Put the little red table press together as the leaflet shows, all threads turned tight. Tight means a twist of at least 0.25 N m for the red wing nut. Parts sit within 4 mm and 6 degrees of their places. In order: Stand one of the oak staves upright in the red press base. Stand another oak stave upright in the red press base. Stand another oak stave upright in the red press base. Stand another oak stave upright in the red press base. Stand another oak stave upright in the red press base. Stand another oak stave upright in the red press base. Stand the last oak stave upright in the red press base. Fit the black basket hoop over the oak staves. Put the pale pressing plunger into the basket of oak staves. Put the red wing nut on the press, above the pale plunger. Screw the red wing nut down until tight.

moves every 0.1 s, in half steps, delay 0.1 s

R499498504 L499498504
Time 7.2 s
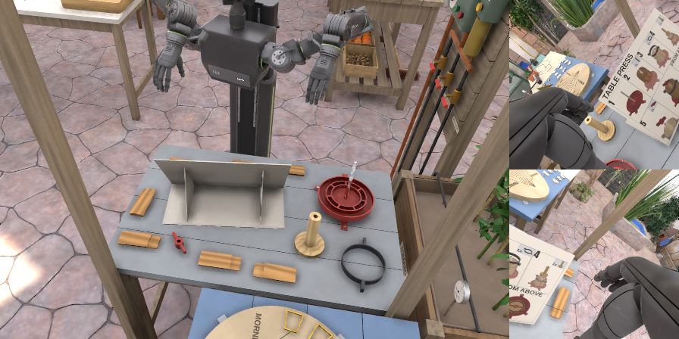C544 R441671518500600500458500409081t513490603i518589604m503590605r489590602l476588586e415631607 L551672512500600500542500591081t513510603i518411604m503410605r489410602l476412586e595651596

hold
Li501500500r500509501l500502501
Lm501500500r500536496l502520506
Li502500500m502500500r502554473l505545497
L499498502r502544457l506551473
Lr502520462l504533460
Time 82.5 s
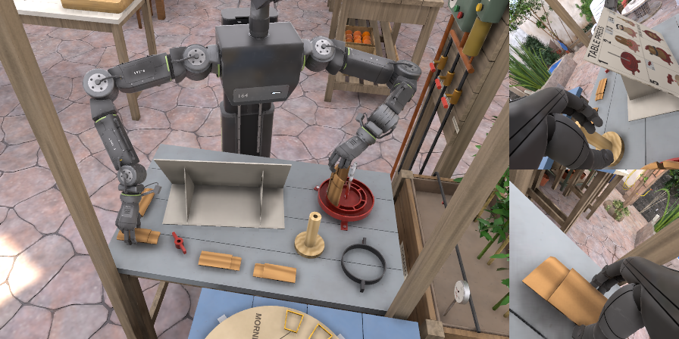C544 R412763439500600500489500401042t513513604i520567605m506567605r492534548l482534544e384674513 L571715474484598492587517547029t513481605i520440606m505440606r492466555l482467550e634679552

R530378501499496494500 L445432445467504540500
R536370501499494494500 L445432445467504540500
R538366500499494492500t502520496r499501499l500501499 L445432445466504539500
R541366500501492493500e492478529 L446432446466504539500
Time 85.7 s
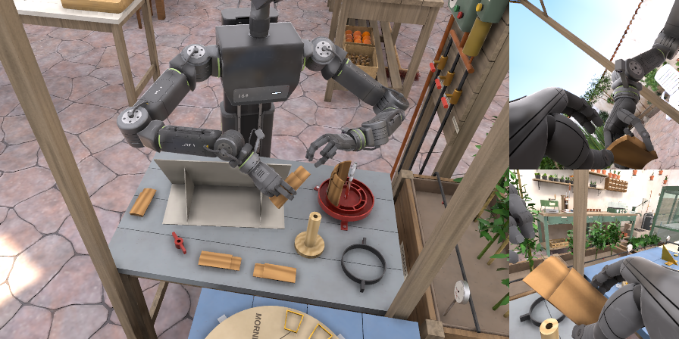C544 R528702435561577518546484413042t513513604i520567605m506567605r491535547l482535543e420681474 L547686448435561455561577518029t513481605i520440606m505440606r492466555l482467550e623696533

hold
L485508493501500498500
L472516487503498500500
L462524480e484504472
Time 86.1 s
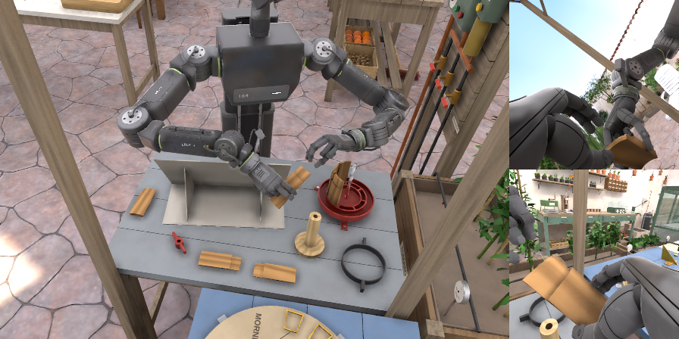C544 R528702435561577518546484413042t513513604i520567605m506567605r491535547l482535543e420681474 L546687447435562455561577519029t513481605i520440606m505440606r492466555l482467550e623696533

L465526479503498500500e483506473
L468526482
L471524484
L479516491
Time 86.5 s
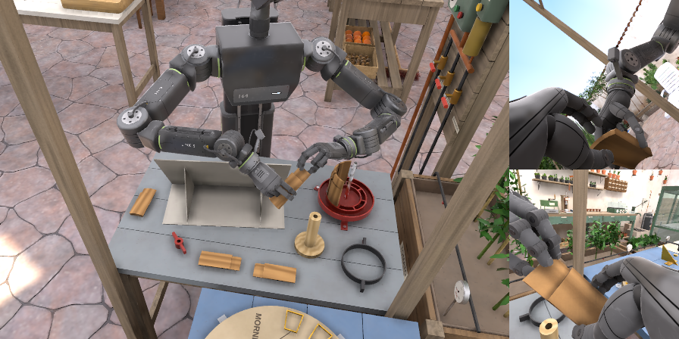C544 R528702435561577518546484413042t513513604i520567605m506567605r491535547l482535543e420681474 L541690444436562456561577520029t513481605i520440606m505440606r492466555l482467550e620697528

hold
hold
Rt503520496i498490499m499489497r500501500 Lt500495500i500504500m500504500
Lt500493500i500506500m500506500
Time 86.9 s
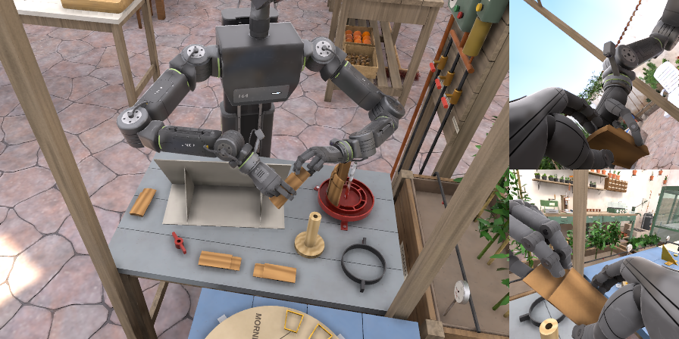C544 R528702435561577518546484413042t513513604i520567605m506567605r491535547l482535543e420681474 L538693442436563456561577520029t513481605i520440606m505440606r492466555l482467550e618699527

Lt500493500i500506500m500506500
Lt500494500i500506500m500506500
Lt500494500i500506500m500506500
Rt500519496i500490499 Lt500494500i500506500m500506500
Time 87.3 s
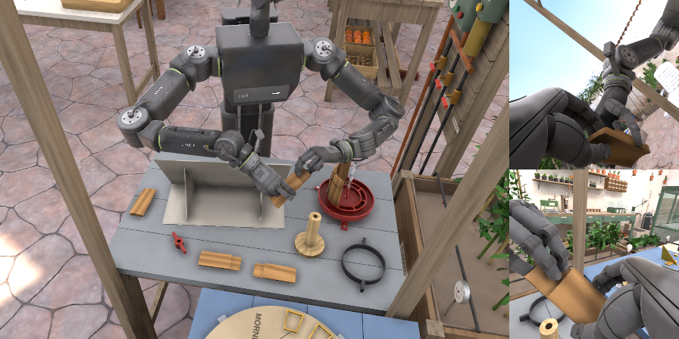C544 R528702435561577518546484413042t515513604i519568605m505567605r491536547l482535543e420681474 L538693442436563456561577520014t513473605i520447606m505448606r492466555l482467550e619699527

Lt500494499i500506499m500506499
Lt500494499i500506499m500506499
Lt500499499i500506499m500501499
Lt500492497i499503499m499503498
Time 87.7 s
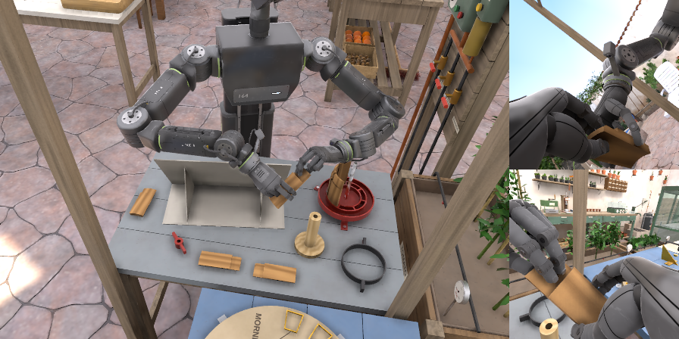C544 R528702435561577518546484413042t514513604i520568605m505567605r491536547l482535543e420681474 L538693442436563456561577520005t513470605i520453605m506453606r492466555l482467550e619699527

Rt499519496 Lt501484495i498504498m499506497r500500498l500500498
Lt502479492i498507497m499509496
Lr500500497l501500498
Li498509496l501500498
Lr500500498
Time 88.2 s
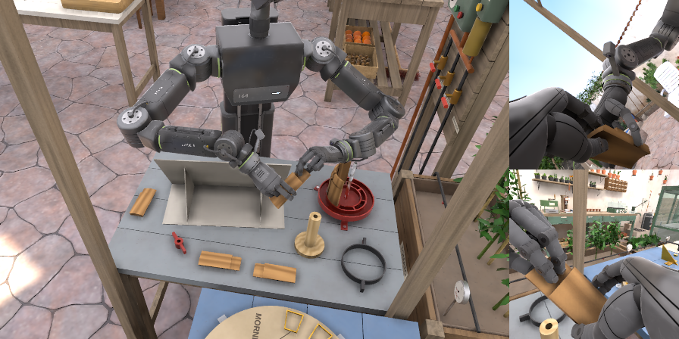C544 R528702435561577518546484413042t514513604i520568605m505567605r491536547l482535543e420681474 L538693442436563456561577520003t513468605i520453605m505452606r492466554l482467548e619699527

Lr500500498l500500498
Rt498519496
Lr500500498l500500498
hold
Rt499510499i500495500m500494499 Lr500500498l500499498
R497498503t501500500i500499500m500499500
Rt500499500i500501500m500501500
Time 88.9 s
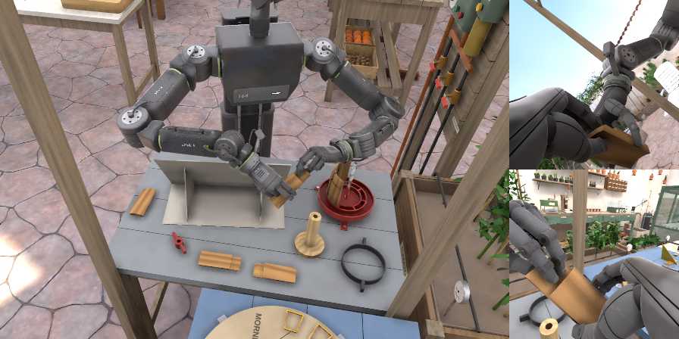C544 R528702435561577518546484413042t513513604i520568605m505567605r491536547l482535543e420681474 L538693442436563456561577520003t513468605i519453605m505453605r492466550l482467545e618699527

Rt500499500i500502500m500502500 Lt502482493r500499499l500499499
R490486500t500499500i500502500m500502500
R475468495t500498500i500503500m500503500
R461450491t499490500i500508500m500508500r500499503l500499503
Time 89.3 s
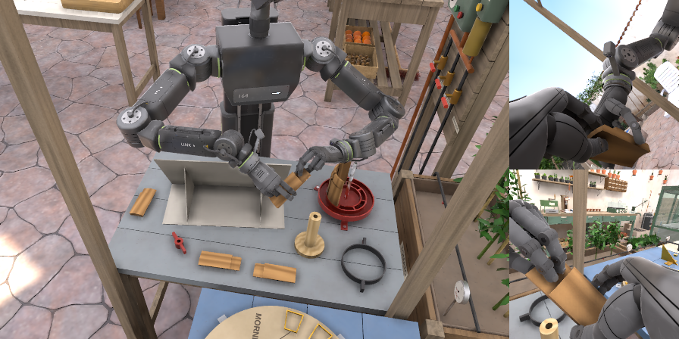C544 R528702435561577518546484413047t514511604i520570605m505569605r491536547l482535543e420681474 L538693442436563456561577520003t513468605i519453605m505453605r492466548l482465543e619699527

R452440489t499485500i500513500m500511500 Lr499499499
R445456501496496505500t499489500i500508500m500508500r500499506l501499505 L509500505505494497500
R437490521489490514500t499496500i500502500r500499504 L527502511518486491500
R430524541479484522500r500500503l500500502 L545502518527478489500
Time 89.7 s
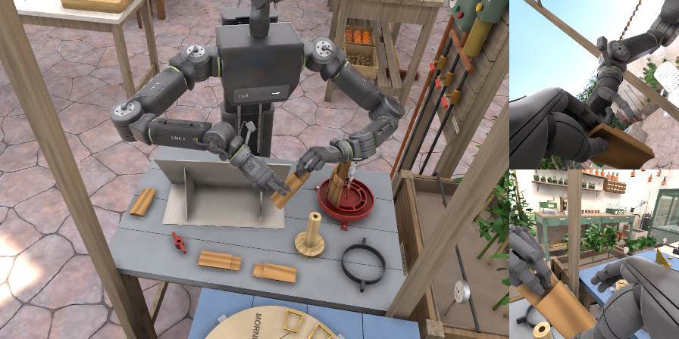C544 R521694433561578517546483413071t513497605i520582606m505580605r491535551l482534546e415677476 L538693442436563456561576521003t513468605i519453605m505453606r491465547l482465543e619698527

R426544553474480528500r500500502l500500501 L555502524534474487500
R425550557473480530500t500501500l500500501 L559504525535472485500
R425552557472480531500 L559506522535472485500
R426552556473480530500r500500501l500500501 L560508521535472485500
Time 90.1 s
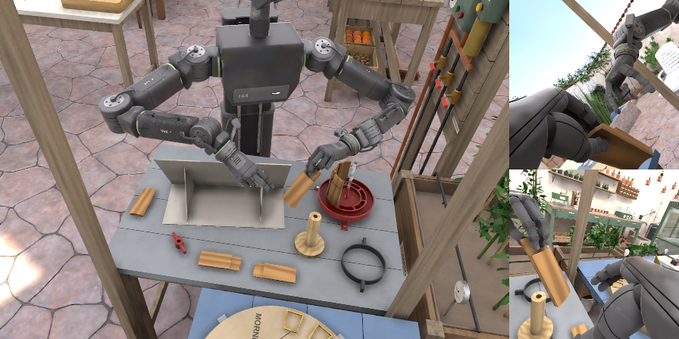C544 R510698439550586513555480419070t513498605i520581606m505580605r491535554l482534548e405675483 L545694445445573459562568539003t513468605i519453605m505453606r491465547l482465543e627686532

R426552556473480530500 L559514520535474485500e524440530
R438542548478482524500r500499501 L560518521535472485500e518452528
R462526531486488517500 L559526522535472485500t501482493r500499500
L559534522537472486500
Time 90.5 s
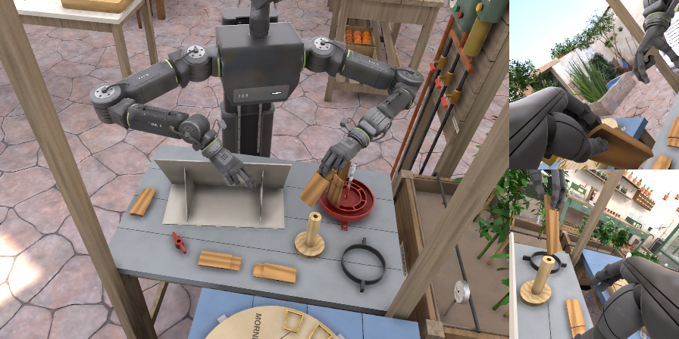C544 R496708449533595501568478431069t513499605i520581606m505580605r492534555l482534549e396674493 L557697449459586469558551564003t513468605i519453605m505453606r491465547l482465543e631676538

Rl501499500 L559540520537472486500
L559548520535472485500
Rl501499501 L559554520535472485500
L558562521535472485500
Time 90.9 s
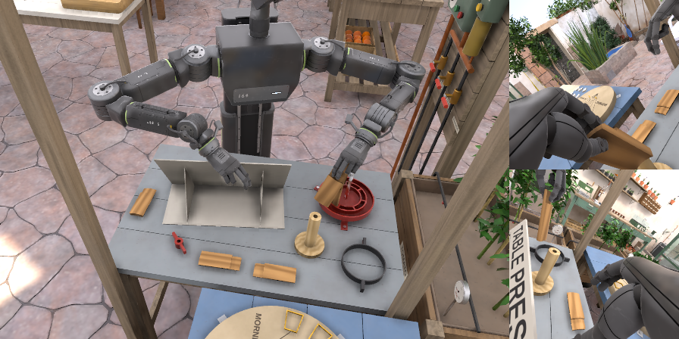C544 R494710450529596500571478433069t513499605i520581606m505580605r492534555l482533550e395674494 L566703452469593481551533579003t513468605i519453605m505453606r491464547l482465543e633673542

L558568521537474483500
L559572520537474483500
L559576520537474483500
L559578520535472485500
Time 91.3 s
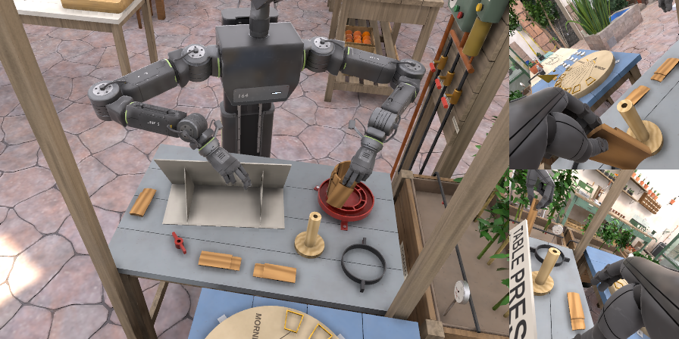C544 R494710450529596500571478433069t513499605i520581606m505580605r492533556l482532550e395674494 L578715457480598499538509592003t513468605i519453605m505453606r491464547l482465543e633673543

L559578520534472484500
L549564516529478487500
L530538511518486491500
Lt500482493
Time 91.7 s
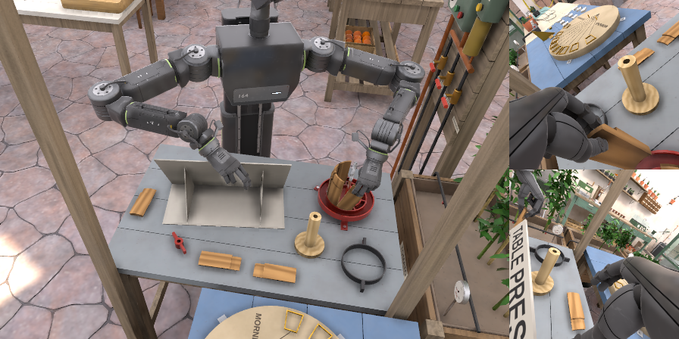C544 R494710450529596500571478433069t513499605i520581606m505580605r492533556l482532550e395674494 L588728460487598516523487597003t513468605i519453605m505453606r491464547l482465543e633675543

hold
hold
hold
hold
hold
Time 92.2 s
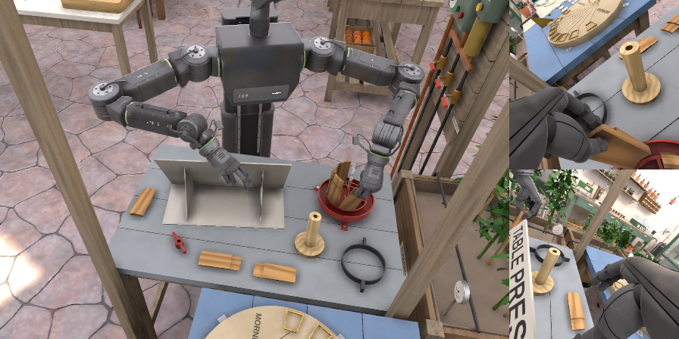C544 R494710450529596500571479433069t513499605i520581606m505580605r492533556l482532550e395674494 L589730461488597519520483597003t512468605i519453605m505453606r491464547l482465543e633675542

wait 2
L497498510495506496500
L495498519489512494500
L494502526489514494500
L499504527
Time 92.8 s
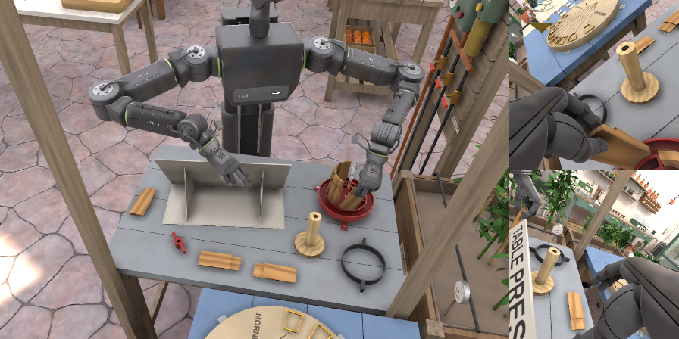C544 R494710450529596500571479433069t513499605i520581606m505580605r492533556l482532550e395674494 L589730462491598516523486596003t512468605i519453605m505453606r491464547l482465543e633675543

L501506524497504497500
L502508523
L502508517
L501508511
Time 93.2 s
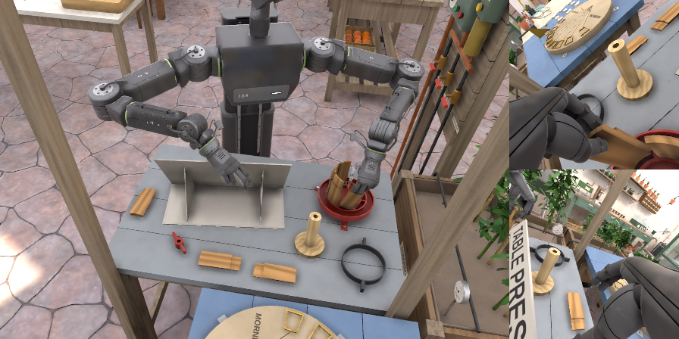C544 R494710450529596500571478433069t513499605i520581606m505580605r492533556l482532550e395674494 L589731466493599514526488596003t512468605i519453605m505453606r491464547l482465543e634675547

L499506504
L499506502
L501506498500498500500
L504504498499494502500
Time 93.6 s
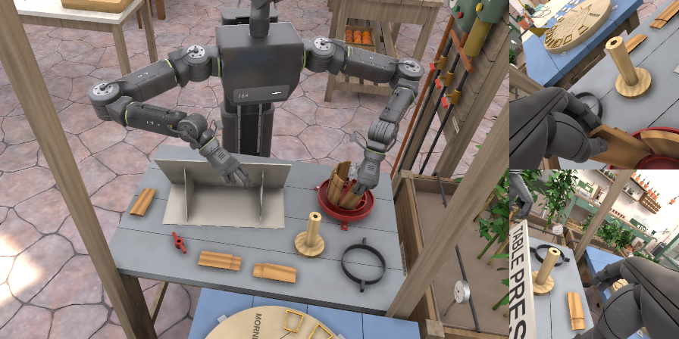C544 R494710450529596500571478433069t513499605i520581606m505580605r492533556l482532550e395674494 L589733467493599514525488596003t512468605i519453605m505453606r491464547l482465543e634675548

L506502502494490501500
L507502511492488501500
L503502515488490498500
L498502519487496497500
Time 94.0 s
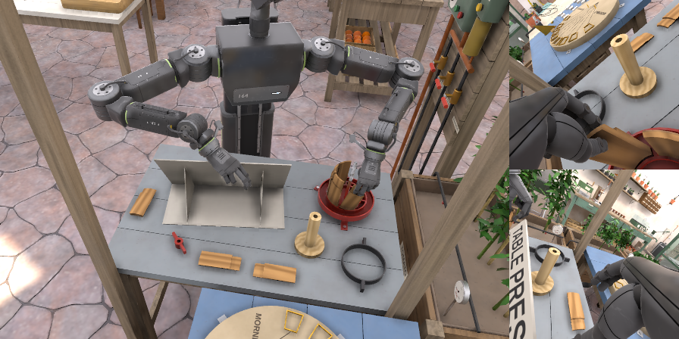C544 R494710450529596500571479433069t513499605i520581606m505580605r492533556l482532550e395674494 L590734467492599511520491597003t512468605i519453605m505453606r491464547l482465543e634675550

L495502519485500496500
L492502519485500493500
L488504518486500491500
L483504517487502487500
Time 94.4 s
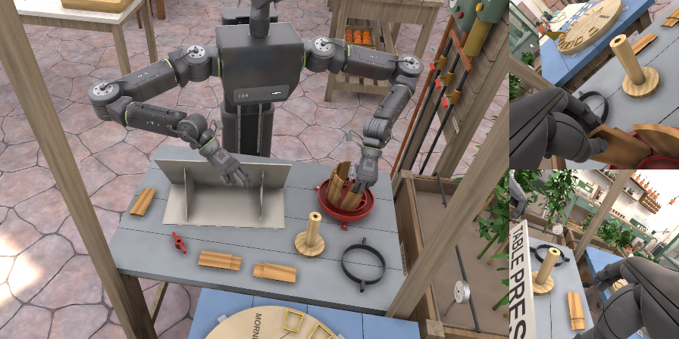C544 R494710450529596500571479433069t513499605i520581606m505580605r492533556l482532550e395674494 L590734469494600503519498598003t512468605i519453605m505453606r491464547l482465543e635675554

L479504516489502486500
L480502515490502484500
L486500511492502488500
L492500506
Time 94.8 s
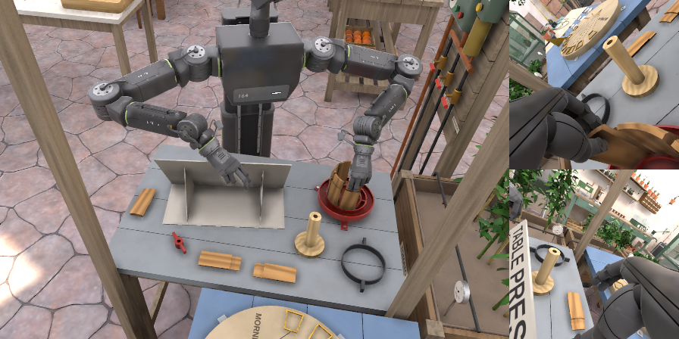C544 R494710450529596500571479433069t513499605i520581606m505580605r492533556l482532550e395674494 L587735471502600497520503598003t512468605i519453605m505453606r491464547l482465543e635675555

hold
hold
hold
L499502502t500482492i499510496m500510495
L499506502
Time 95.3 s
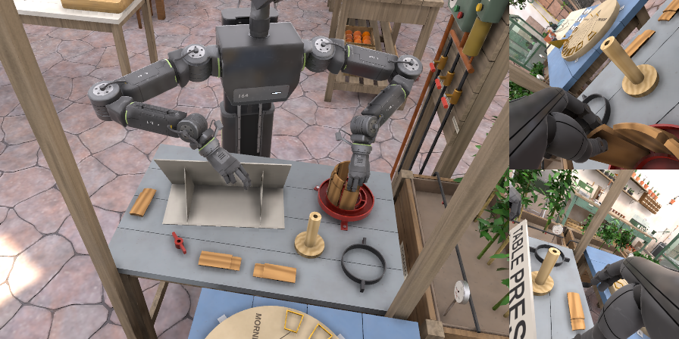C544 R494710450529596500571479433069t513499605i520581606m505580605r492533556l482532550e395674494 L586735472505600495521504598003t512468605i519453605m505453606r491464547l482465543e635676555

L500508503
L500508503t500485494i498507497m499508496
Lt500495499i499502500m499503499
Lt500501500i500499500m500499500
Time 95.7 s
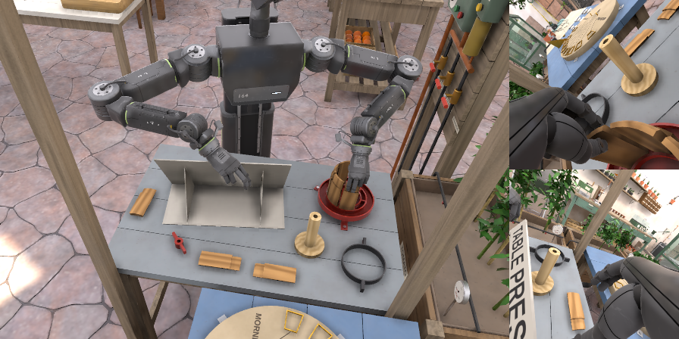C544 R494710450529596500571478433069t513499605i520581606m505580605r492533556l482532550e395674494 L586736472505600495521504598003t512468604i520454605m506453606r491464547l482465543e635676555

L497498503t500501500i500498500m500498500
L499492502t500501500i500498500m500498500
L497462497t500501500i500497500m500498500e503482497
L494428492t500502500
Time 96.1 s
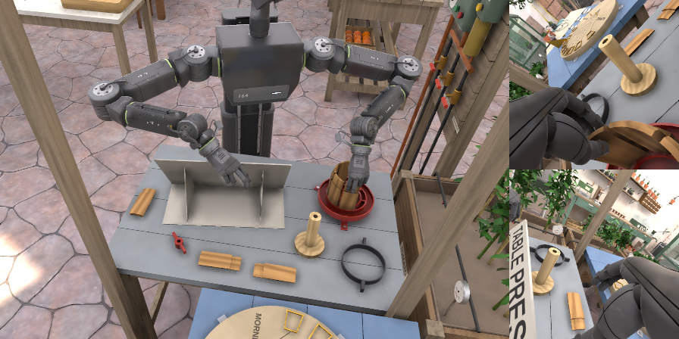C544 R494710450529596500571478433069t513499605i520581606m505580605r492533556l482532550e395674494 L586737472504600495521504598007t512471605i520451605m505451606r491464547l482465543e635676555

L482408480t500507500i500493500m500493500r500501502l500500501
L467408468t500512499i500488500m500488499r500501503l500502504
L446422449502498501500t500516499i500483500m500484499r500503504l500501503
L428436431t500518500i500482500m500483500r500501505l501502503
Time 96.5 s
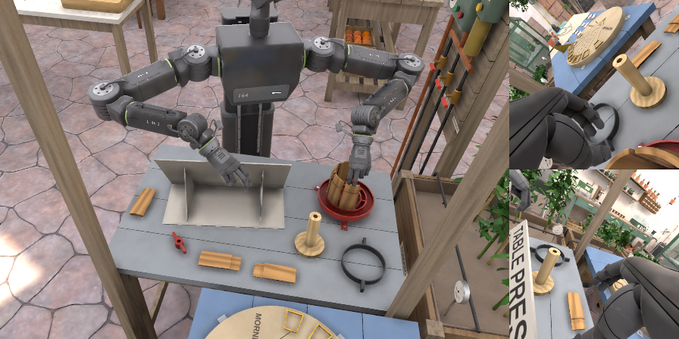C544 R494710450529596500571478433069t513499605i520581606m505580605r492533556l482532550e395674494 L583722468505600495521504598025t512479605i520442605m505442605r491465549l482466545e635673552

L415448418502498501500t501518500i500482500m500483500l501501503
L407458411500498503500i500489500r500499503
L407470411500498503500r500500502e442504375
L408486417500498503500l500500501e433506383
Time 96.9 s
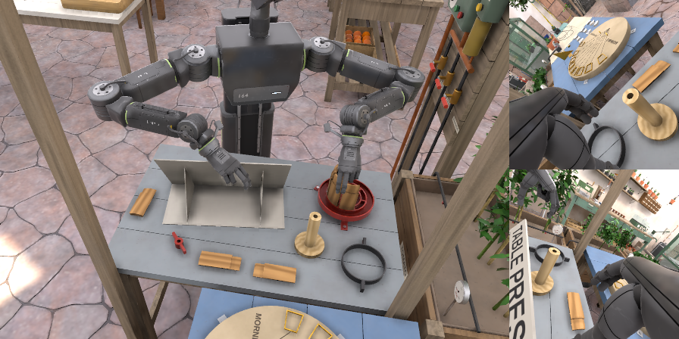C544 R494710450529596500571479433069t513499605i520581606m505580605r492533556l482532550e395674494 L570714454503600496519503598063t513498605i520422606m505423605r491466554l482467548e630674533

L414506419502498501500t500501500r500500501l500500501e429506393
L417526425502498501500l500500501
L423548427500498503500
L428566431
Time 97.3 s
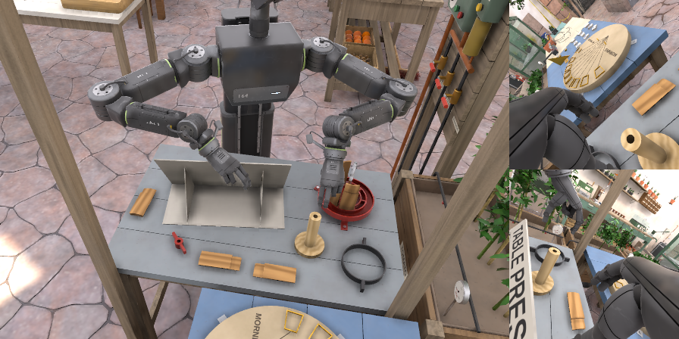C544 R494710450529596500571479433069t513499605i520581606m505580605r492533556l482532550e395674494 L555715440503600498518501598065t513500604i520422605m505422605r491466555l482467550e619675514

L432586434500498503500
L435598437
L436608440499498502500
L437612441499498502500e410552458
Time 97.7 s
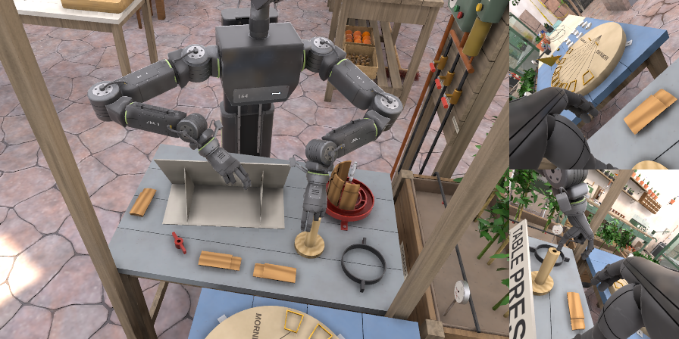C544 R493710450529596500571478433069t513499605i520581606m505580605r492533556l482532550e394674494 L544729428501600500517500599065t513500604i520422605m505422605r491466555l482467550e606682503

L437612441499498502500
L439612442499498502500
L439612442499498502500
L443608446
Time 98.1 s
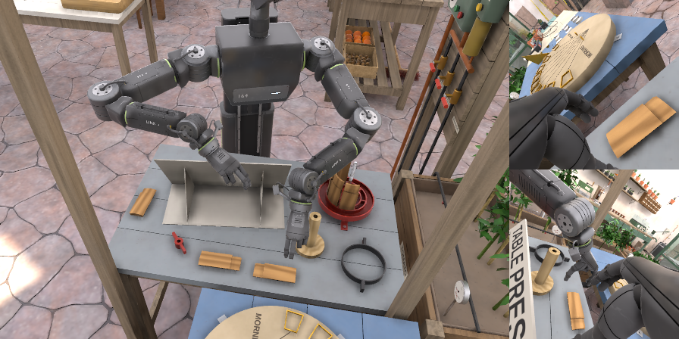C544 R493710450529596500571478433069t513499605i520581606m505580605r492533556l482532550e395674494 L533747418500600501516499599065t513500604i520422605m505422605r491466555l482467550e590690496

R500498503 L461576463
L481542482
L498514496
hold
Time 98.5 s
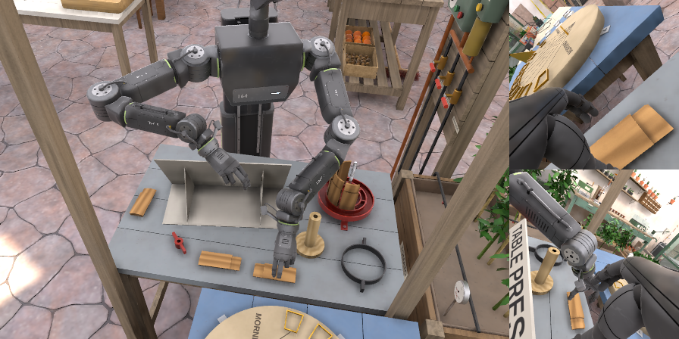C544 R493710450529596500571478433069t513499605i520581606m505580605r492533556l482532550e394674494 L526759411500600500516500599065t513500604i520422605m505422605r491466555l482467550e575696493

hold
hold
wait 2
L503500503
hold
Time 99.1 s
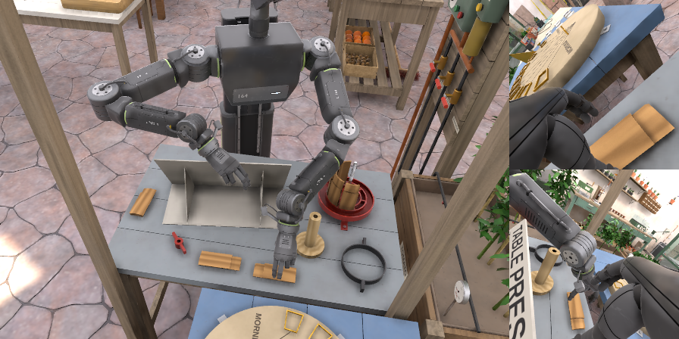C544 R493710450529596500571478433069t513499605i520581606m505580605r492533556l482532550e394674494 L526759411500600500516500599065t513500604i520422605m505422605r491466555l482467550e574697493

hold
hold
hold
L500520503
L502540504
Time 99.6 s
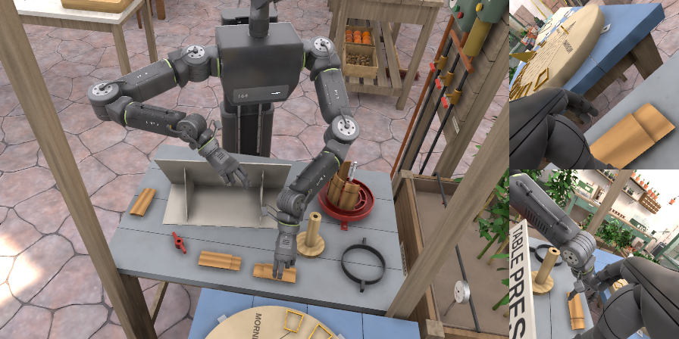C544 R493710450529596500571478433069t513499605i520581606m505580605r492533556l482532550e394674494 L526760411500600500516500599065t513500604i520422605m505422605r491466555l482467550e574697493

L502558504
L502558504
L500542503
hold
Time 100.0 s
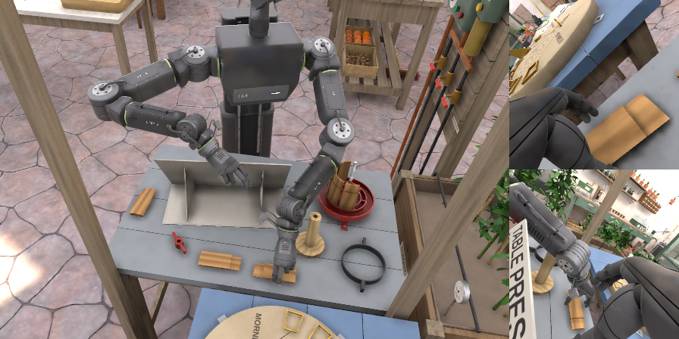C544 R493710450529596500571478433069t513499605i520581606m505580605r492533556l482532550e394674494 L526768412500600500516500599065t513500604i520422605m505422605r491466555l482467550e571700494

hold
L503500503t500497500i499502500m500503500
Lt500495500i499504500m500505500
Lt500495500i500504500m500505500
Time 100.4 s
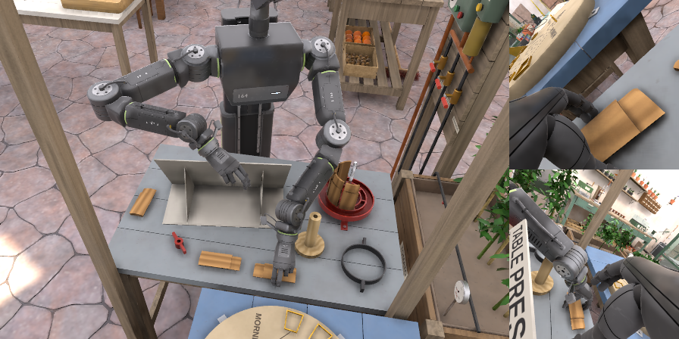C544 R493710450529596500571478433069t513499605i520581606m505580605r492533556l482532550e394674494 L526770411500600500516500599065t513500604i520422605m505422605r491466555l482467550e569701495

L500498503t500495500i500504500m500505500
Lt500495500i500504500m500505500
Lt500495500i500504500m500505500
Lt500495500i500505500m500505500
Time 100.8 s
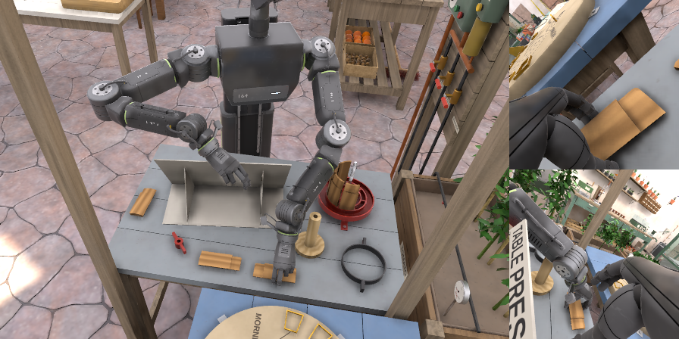C544 R493710450529596500571478433069t513499605i520581606m505580605r492533556l482532550e394674494 L526771411500600500516500599053t513493604i520427605m505429605r491466555l482467550e569701495

Lt500495500i500504500m500505500
Lt500501500i500505500m500499500
Lt500499500i500501500m500501500
Lt500491499i500503499m500504499r500500499
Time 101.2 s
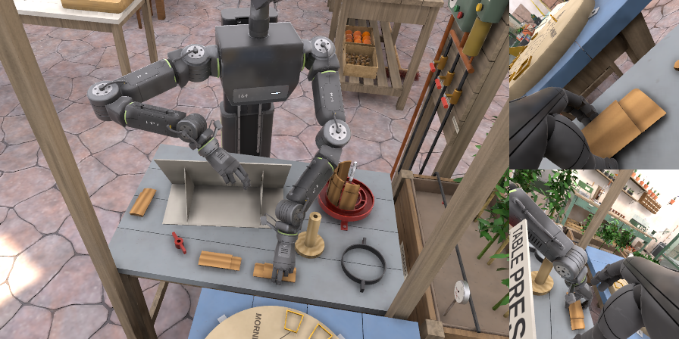C544 R493710450529596500571478433069t513499605i520581606m505580605r492533556l482532550e394674494 L526771411500600500516500599047t513491605i520432606m505432605r491466555l482467550e569701495

Lt501482498i499506499m500508498r500500497l501500498
Lt501479497i499509499m500510498
hold
Lt501480497i499511499m500511498r500500498l501500498
Lr500500498
